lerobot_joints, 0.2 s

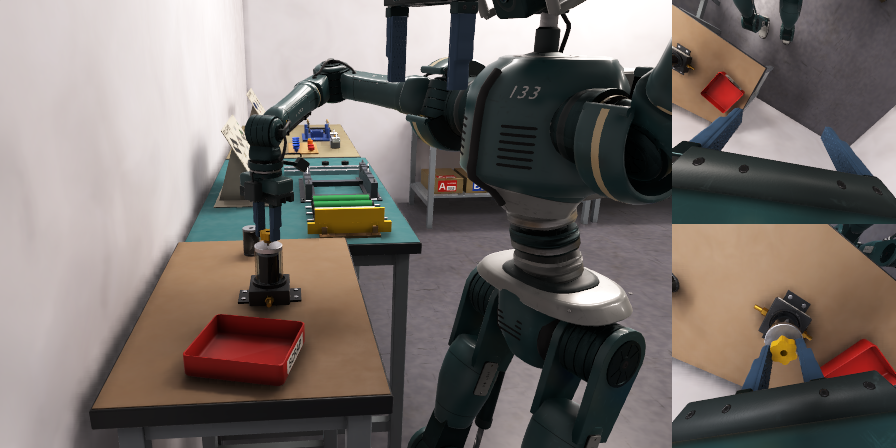R joints 108 70 -120 114 -90 76 -161, 400 -338 145, 0 -2 -100, -40 92 -2, 34. L joints 154 35 -120 95 -41 99 -130, 378 177 487, 0 0 -100, 0 100 0, 110. Torso joints 476. Base. Camera 744 728 527, -40 -86 -31, -91 42 0
{"right_j1.pos": 107.8, "right_j2.pos": 69.8, "right_j3.pos": -120.0, "right_j4.pos": 113.5, "right_j5.pos": -90.5, "right_j6.pos": 76.0, "right_j7.pos": -161.1, "right_grip.pos": 31, "left_j1.pos": 153.6, "left_j2.pos": 34.9, "left_j3.pos": -120.3, "left_j4.pos": 94.6, "left_j5.pos": -40.6, "left_j6.pos": 99.1, "left_j7.pos": -130.4, "left_grip.pos": 100, "t1.pos": 475.6, "forward.pos": 0.0, "left.pos": 0.0, "turn_left.pos": 0.0}

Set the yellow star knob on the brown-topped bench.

{"right_j1.pos": 109.9, "right_j2.pos": 70.1, "right_j3.pos": -118.1, "right_j4.pos": 114.7, "right_j5.pos": -88.0, "right_j6.pos": 79.4, "right_j7.pos": -159.1, "right_grip.pos": 0, "left_j1.pos": 153.6, "left_j2.pos": 34.9, "left_j3.pos": -120.3, "left_j4.pos": 94.6, "left_j5.pos": -40.6, "left_j6.pos": 99.1, "left_j7.pos": -130.4, "left_grip.pos": 100, "t1.pos": 475.6, "forward.pos": -0.2, "left.pos": -0.2, "turn_left.pos": 0.0}
